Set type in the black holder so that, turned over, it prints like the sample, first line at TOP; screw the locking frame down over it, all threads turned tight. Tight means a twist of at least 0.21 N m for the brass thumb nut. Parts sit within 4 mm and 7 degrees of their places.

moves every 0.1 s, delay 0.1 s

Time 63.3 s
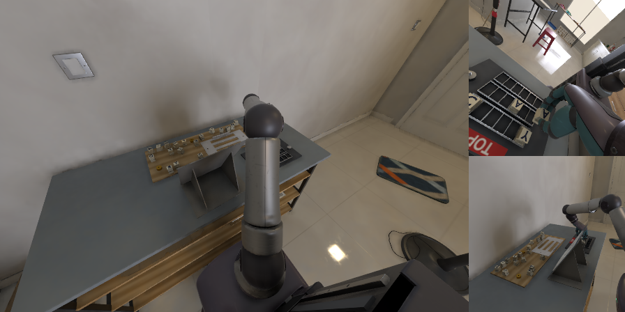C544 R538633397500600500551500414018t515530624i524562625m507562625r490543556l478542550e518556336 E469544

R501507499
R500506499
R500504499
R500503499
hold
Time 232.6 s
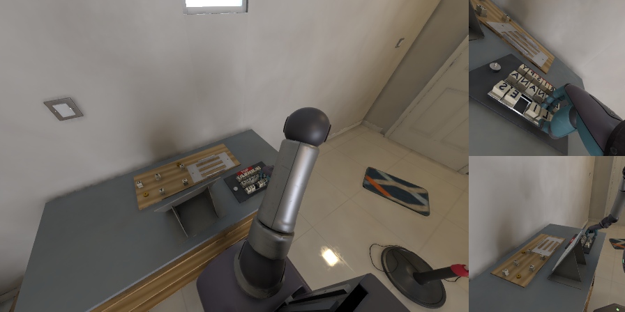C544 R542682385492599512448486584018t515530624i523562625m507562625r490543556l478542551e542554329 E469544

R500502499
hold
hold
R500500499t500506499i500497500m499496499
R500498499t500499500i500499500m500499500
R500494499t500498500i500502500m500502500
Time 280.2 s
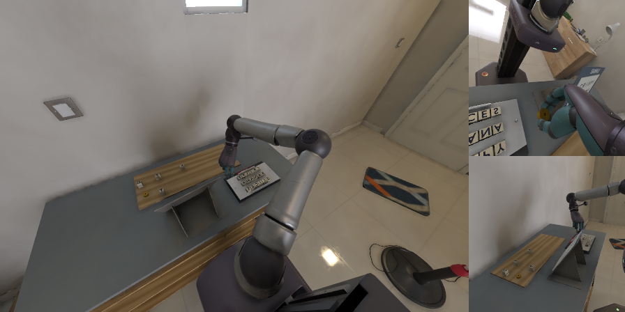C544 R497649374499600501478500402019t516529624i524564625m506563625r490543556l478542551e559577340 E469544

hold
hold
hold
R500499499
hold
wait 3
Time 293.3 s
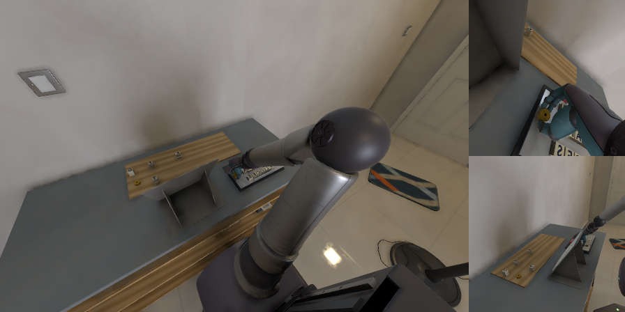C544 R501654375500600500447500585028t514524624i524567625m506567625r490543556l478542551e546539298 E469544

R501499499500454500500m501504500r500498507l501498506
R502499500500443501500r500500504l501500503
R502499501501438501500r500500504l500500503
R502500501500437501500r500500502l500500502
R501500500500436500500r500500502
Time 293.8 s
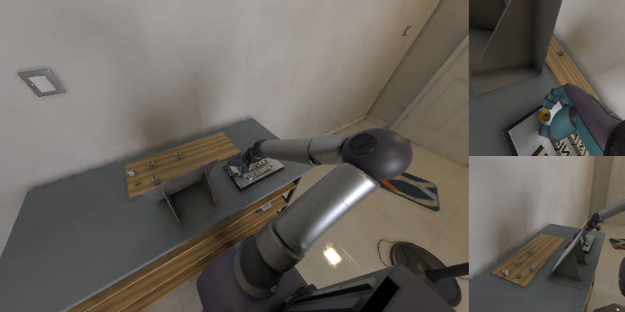C544 R501654374500600500405500530037t515521624i524572625m507573626r490541563l478540557e571559308 E469544

R501500500500436500500r500500502
R500500500500435500500l500500501
R500500500499435500500r500499501
R500500500499435499500
R499500500499436499500l501499501
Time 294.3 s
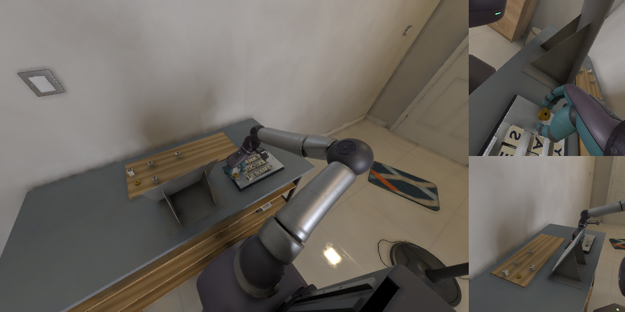C544 R502654375500600501419500441037t515521624i524572625m507573626r490541566l478540559e571576329 E469544

R499499499499440499500
R498499499499452499500
R499499499500466499500
R499499499500481499500
hold
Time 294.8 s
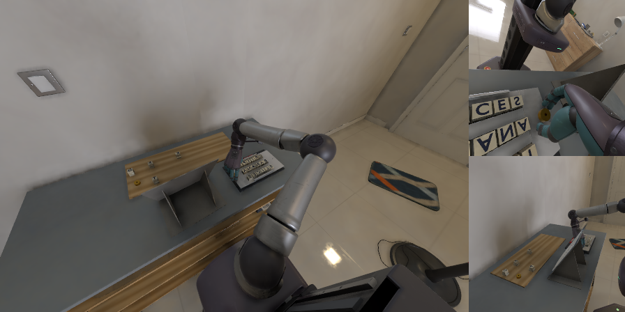C544 R502654375500600500478500402037t515521624i524572625m507573626r490540566l479539560e561581340 E469544

hold
hold
hold
R499500499t500505500i500496500m500494500
R499501498
Ri500496500m500494500
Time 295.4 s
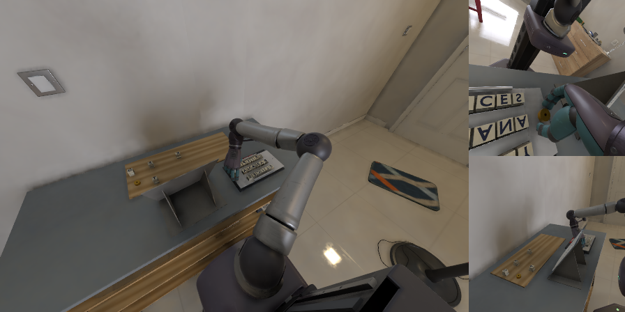C544 R502654375500600500482500402032t515523624i524570625m507570626r490540566l479539560e560581341 E469544

R500501498t500504500i500496500m500494500
R500500499500501500500t500504500i500496500m500494500
R500500499500502500500i500496500m500494500
R500500499500503500500t500499500i500496500m500500499
R500500499500504500500i500496500
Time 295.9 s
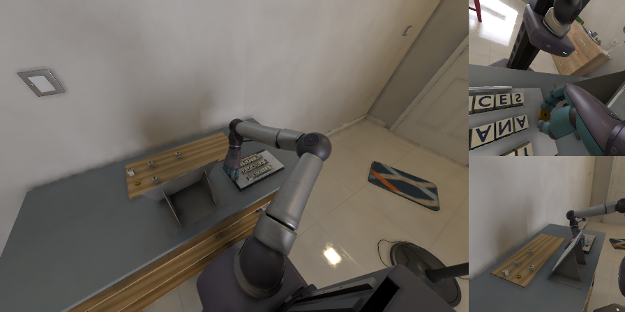C544 R501655374500600500481500402023t515527625i524564625m507564626r490540566l479539560e561581341 E469544

R500500499500508500500t500506499i500499500m500495498
R500499499500515500500t501514497i499497499m499491498r500501498l500500498
R500499499501530500500t501517496i499495498m499490497r500500497l501500497
R500500499501545500500e526491474
R500499499501556500500t502516496i499494498m500492497r500500497l501501497
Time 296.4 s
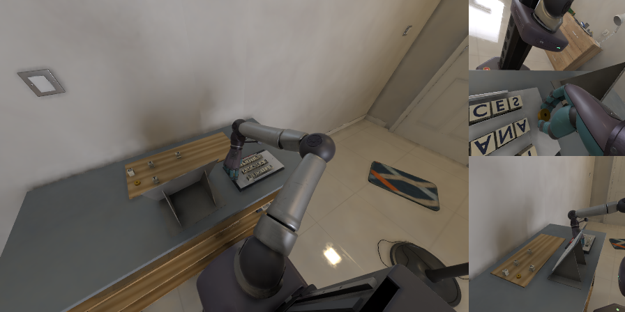C544 R501655374501600500459500409020t515528624i524563625m506562626r490540564l479539558e565579336 E469544

R500499499500561501500t503517495i499493498m500491497r500500497
R500499499500563501500t503519494i498492498m500490496l500500498
R500499499500564501500t503521493m499489495r500500497l500500498
R500499499500565500500i498491497l500500498
R499499499500565500500r500501497l500501498
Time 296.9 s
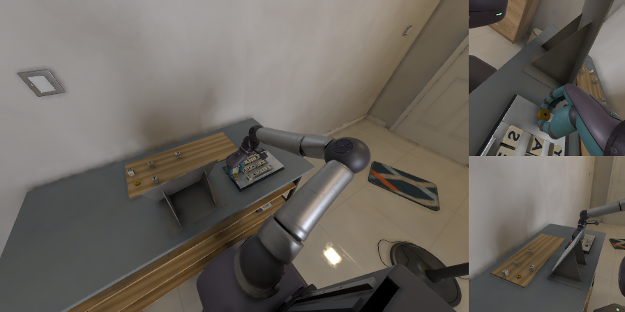C544 R501655375501600500404500473019t515528624i523563625m506562626r490540560l479539554e573567317 E469544

R499499499501564500500m500489496l500501498
R500499499501564500500
R500500499501563500500m500490496r499501498l500501499
R500500499501560500500
R500500499501548500500
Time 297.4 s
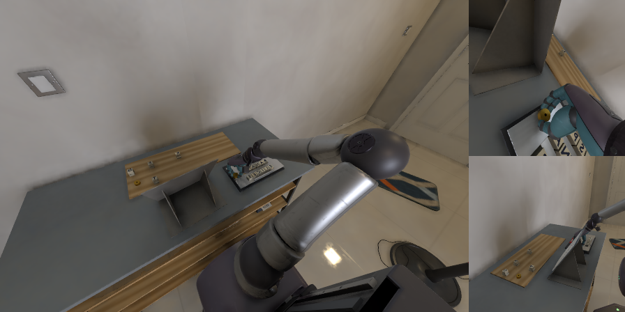C544 R501655375500600499421501561019t514528624i523563625m506562626r490541557l479541552e557546302 E469544

R500499499501534500500
R500499499501519500500r500502499l500501499
hold
hold
hold
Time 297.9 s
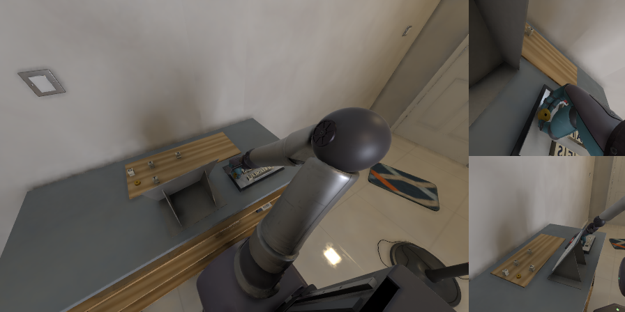C544 R501655375500600500450500587019t514528624i523563625m506562626r490543556l478542551e543538298 E469544

hold
R500499499t502511497i499495498m500495498
R500498499t501500500i500499500m500499500
Rt500498500i500502500m500502500
R500498499500499500500t500496500i500504500m500504500
R501498498500494500500t500493500i500508500m500510499r500499502l500499501
R501499498500485500500i500508500m500511499r500496504l501497503
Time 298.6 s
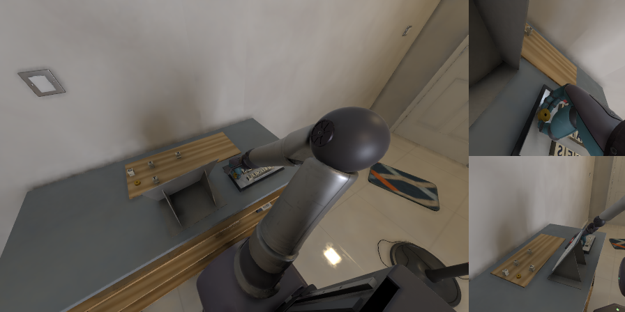C544 R501654375500600500450500586026t514525624i523566625m506565626r490543556l478542551e543538298 E469544

R501499499500469500500t501497500i500505500m500506499r500499505l500498504
R501499499500454500500r500499503l501498506
R502499500500444501500m501499500r500500506
R502499500500439501500t500501500l501500504
R502499501500436501500r500499504l500500502e544558540
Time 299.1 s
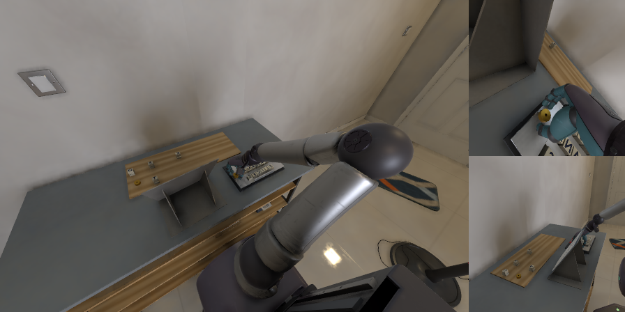C544 R501654374501600500412501547037t515521624i523572625m506573625r490540563l479539557e568555305 E469544

R501500501500435500500r500500502l500500502
R501500500500435500500
R500500500499435500500
R500500500499435500500
R499500500499436500500
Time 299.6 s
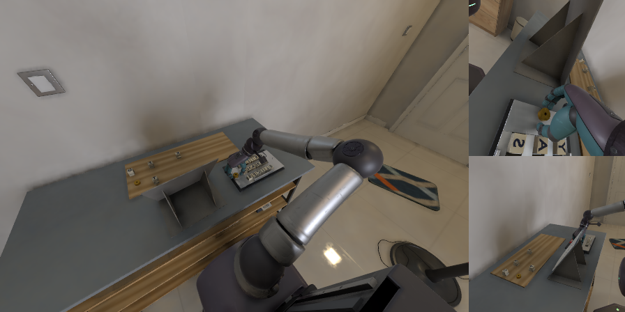C544 R502654375500600501410500457036t515521624i523572625m507573625r490540566l478539560e573574325 E469544

R499500499499437499500
R499500499500440499500
R499499499500451499500
R499499499500466499500
R499499499499481499500e488506512
